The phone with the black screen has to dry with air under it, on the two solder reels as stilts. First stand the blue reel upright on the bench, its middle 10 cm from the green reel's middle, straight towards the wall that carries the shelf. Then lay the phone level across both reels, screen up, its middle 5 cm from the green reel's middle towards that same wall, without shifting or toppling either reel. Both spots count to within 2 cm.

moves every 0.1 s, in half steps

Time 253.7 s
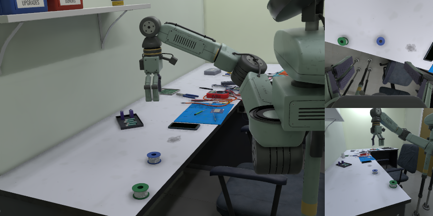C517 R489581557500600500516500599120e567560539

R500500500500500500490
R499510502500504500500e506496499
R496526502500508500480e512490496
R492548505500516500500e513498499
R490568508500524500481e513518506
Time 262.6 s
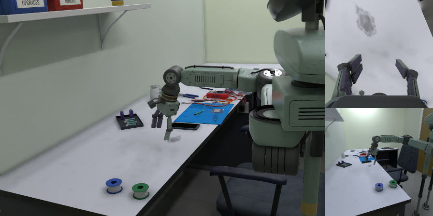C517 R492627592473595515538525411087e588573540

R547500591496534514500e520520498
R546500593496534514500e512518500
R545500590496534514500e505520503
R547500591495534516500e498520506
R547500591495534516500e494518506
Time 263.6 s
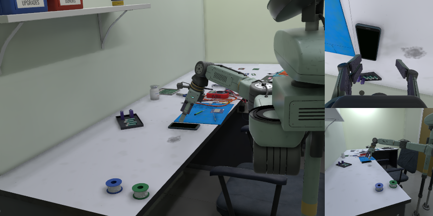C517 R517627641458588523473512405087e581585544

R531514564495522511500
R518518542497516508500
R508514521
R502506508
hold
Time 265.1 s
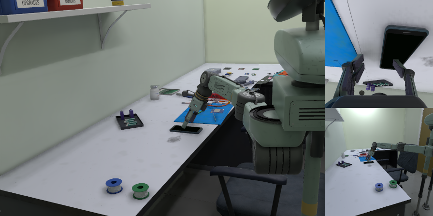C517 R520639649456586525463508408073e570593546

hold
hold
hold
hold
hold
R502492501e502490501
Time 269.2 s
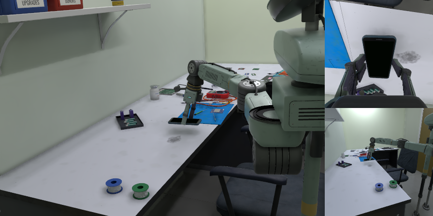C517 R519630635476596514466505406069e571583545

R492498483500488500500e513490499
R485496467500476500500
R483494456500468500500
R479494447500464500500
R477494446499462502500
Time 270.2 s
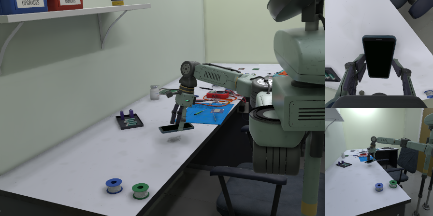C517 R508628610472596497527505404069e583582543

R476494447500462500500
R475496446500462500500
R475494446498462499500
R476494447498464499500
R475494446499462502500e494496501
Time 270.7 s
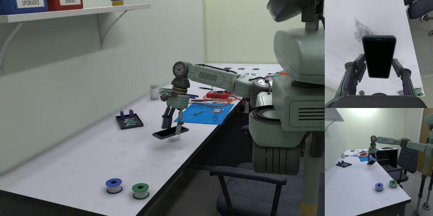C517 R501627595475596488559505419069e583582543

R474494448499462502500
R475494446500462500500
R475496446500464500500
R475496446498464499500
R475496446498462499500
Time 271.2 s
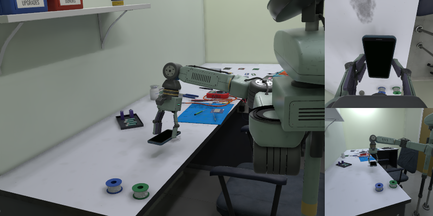C517 R494626581481596480583505445069e580582544

R474496448500462500500e482496503
R473496445499462502500e479494503
R475496446500464500500
R473496445500462500500
R473496445500462500500
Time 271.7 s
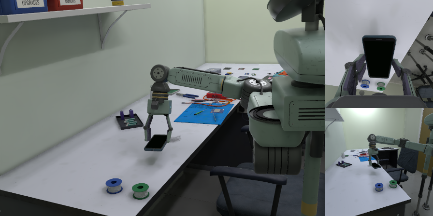C517 R487625566489596475598505478069e575582545

R473498445498462499500
R474498444498464499500e470500502
R473498445499464502500e471494501
R474498444499462502500
R474498444500462500500
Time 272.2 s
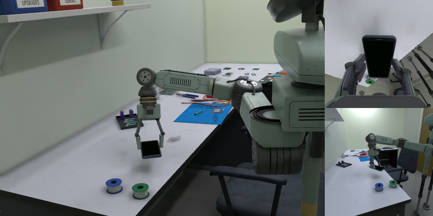C517 R480625551499596472599505514069e567582545

R474498444500462500500
R474498444498464499500e464484497
R472500442498464499500e462466493
R472500442500462500500e462476493
R472500442499462502500e458496495
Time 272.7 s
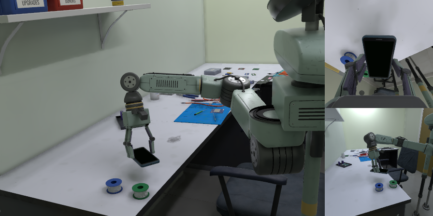C517 R472625535509596474588505547069e557578544

R474500444499462502500e458502495
R474500444500462500500e458494492
R473500441500462500500e456474487
R475500442500464500500e457474485
R475500442500464500500e456490487
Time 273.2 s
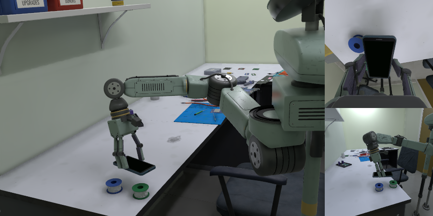C517 R465625519518596478566505575069e545574541

R472502442500462500500e452500486
R476504445500464500500e452502486
R480510452500472500500e463506488
R485512464499480502500e472508492
R492508483
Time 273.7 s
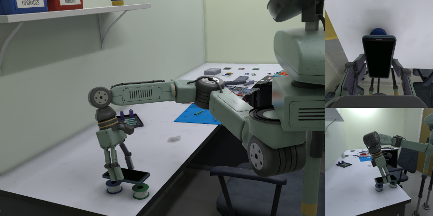C517 R460627507523596484544505590069e534575538

R498502496
hold
hold
R500512500
R501522498
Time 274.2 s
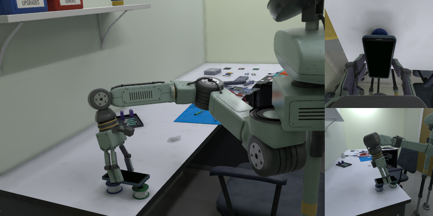C517 R460629507522596483544505590069e534576538

R500526500
R500522500
R500516500
R500512500501498498518
hold
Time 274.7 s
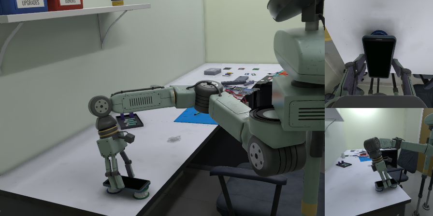C517 R460634507523596484544505590070e533579539

R500502500500500500500
R500500500
hold
hold
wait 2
R500478500500500500508
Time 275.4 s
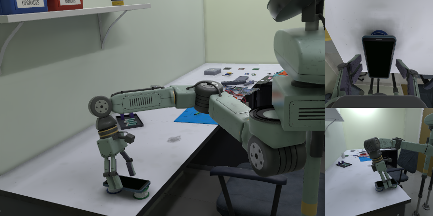C517 R460634507523596484544505590087e533580539

R501454498502500504516e509468496
R511430493509500513500
R526416488515500521516
R538418484518502523500
R542432482517502522500e567448499
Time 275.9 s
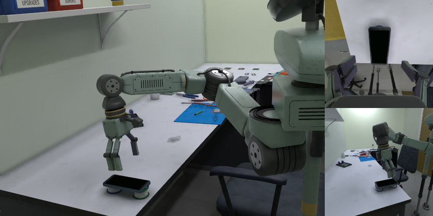C517 R465616505510599493544502590110e543568539

R535448482511500516500
R525466487506500509500
R513484494504500505500
hold
hold
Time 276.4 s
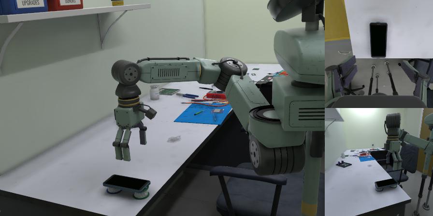C517 R470608502500600501544500590110e552562538

R497500501498500499500
hold
R500500500
hold
hold
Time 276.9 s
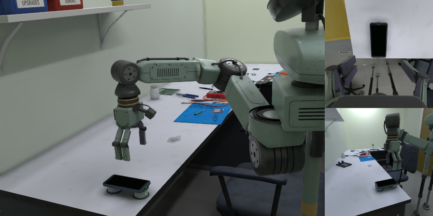C517 R470608502500600500544500590110e551562538

hold
hold
hold
hold
hold
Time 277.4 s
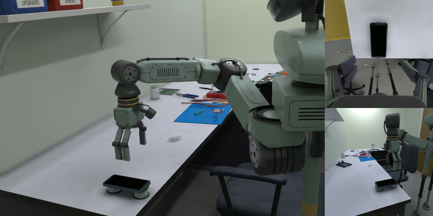C517 R470608502500600500544500590110e551562538

done
